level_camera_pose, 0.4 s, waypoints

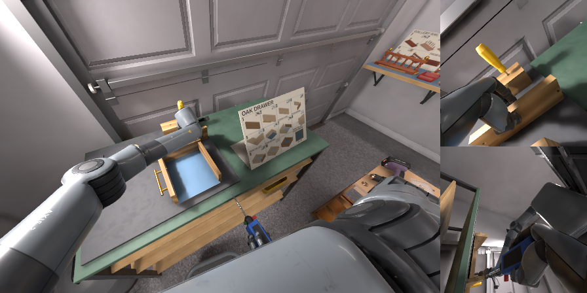R 123 579 101, -50 -3 87, -71 -56 -43, 34, tips 1 22 121, 25 67 124, 6 78 124, -14 68 121. L -171 554 572, 0 100 1, 49 1 -87, 8, tips 17 -32 123, 24 -57 125, 6 -57 124, -14 -57 121. Base. Camera 634, 0 75 66, 100 0 0
R531645275450497587429444457034t500500500i500500500m500500500r500500500 L457639393500600501549501413008t500500500i500500500m500500500r500500500 B500500500

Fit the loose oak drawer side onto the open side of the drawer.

R531645275450497587429444457020t514544483i498477491m500484495r501494498 L458620390500600501549501413000t507457475i498528485m500516492r501507497
